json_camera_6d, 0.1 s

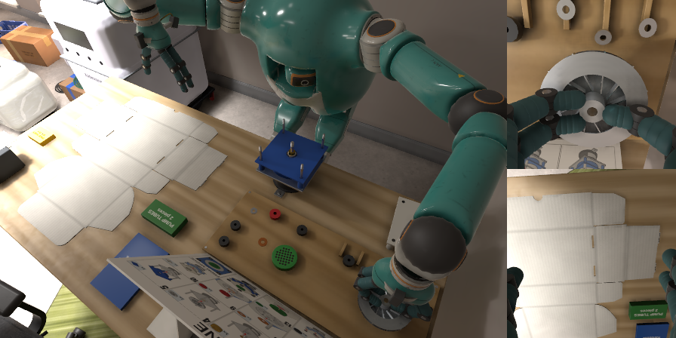R -232 -245 812, 7 64 76, 83 39 -40, 126, tips 0 -75 146, 12 74 147, -12 74 147. L 244 248 570, 7 65 76, 83 39 -40, 13, tips 0 18 129, 12 -13 131, -12 -12 131. Base. Camera 1406, -7 -64 -77
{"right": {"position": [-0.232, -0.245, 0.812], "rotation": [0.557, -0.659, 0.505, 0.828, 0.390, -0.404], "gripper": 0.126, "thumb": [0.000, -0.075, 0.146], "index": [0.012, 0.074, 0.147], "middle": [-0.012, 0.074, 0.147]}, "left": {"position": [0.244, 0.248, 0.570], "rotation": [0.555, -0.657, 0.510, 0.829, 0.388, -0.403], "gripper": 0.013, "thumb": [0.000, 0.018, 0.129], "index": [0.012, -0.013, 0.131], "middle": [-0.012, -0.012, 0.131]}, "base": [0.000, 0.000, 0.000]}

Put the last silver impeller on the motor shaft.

{"right": {"position": [-0.232, -0.245, 0.812], "rotation": [0.557, -0.659, 0.506, 0.828, 0.390, -0.404], "gripper": 0.126, "thumb": [0.000, -0.075, 0.146], "index": [0.012, 0.074, 0.147], "middle": [-0.012, 0.074, 0.147]}, "left": {"position": [0.225, 0.202, 0.578], "rotation": [0.555, -0.659, 0.508, 0.829, 0.390, -0.400], "gripper": 0.000, "thumb": [0.000, 0.012, 0.126], "index": [0.012, -0.007, 0.127], "middle": [-0.012, -0.006, 0.128]}, "base": [0.000, 0.000, 0.000]}
